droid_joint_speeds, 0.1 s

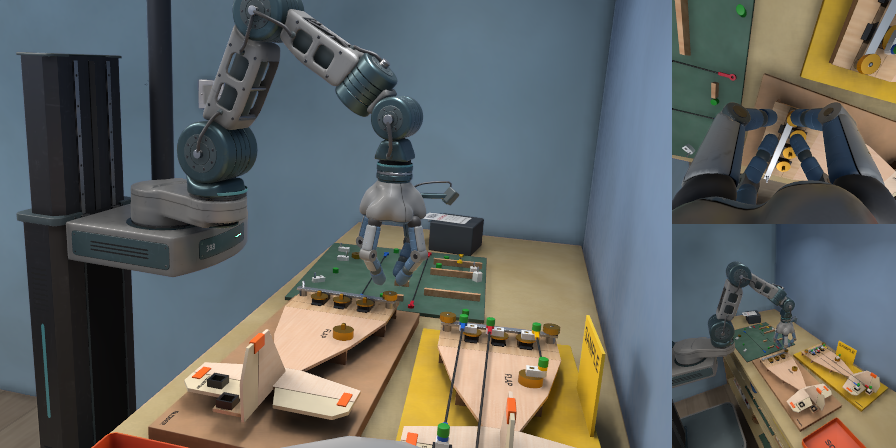R joints 20 -16 15 116 0 49 109, 562 -76 909, 1 0 -100, -37 -93 -1, 32, tips 0 -26 158, 25 0 157, 0 25 157, -25 0 158. Torso joints 576. Base. Camera 849 -1126 1254, -34 91 -24, 93 35 4

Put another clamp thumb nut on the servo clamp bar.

[-0.18, -0.34, -0.27, 0.42, -0.06, -0.08, -0.54, 0.80, 0.000, 0.000, 0.000, 0.000, 0.000, 0.000, 0.000, 0.000, 0.000, 0.000, 0.000, 0.000, 0.000, 0.000, 0.000, 0.00]
